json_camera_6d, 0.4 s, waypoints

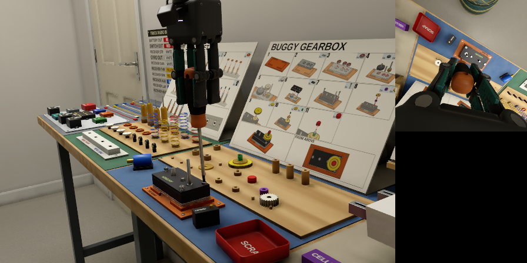R 0 -64 666, 6 97 24, -67 -14 73, 30. Camera 291, -6 -97 -24
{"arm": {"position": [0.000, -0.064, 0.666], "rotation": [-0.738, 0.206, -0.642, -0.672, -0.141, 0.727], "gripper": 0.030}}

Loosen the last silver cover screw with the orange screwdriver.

{"arm": {"position": [0.002, -0.062, 0.665], "rotation": [0.019, 0.241, -0.970, -0.998, 0.062, -0.004], "gripper": 0.021}}
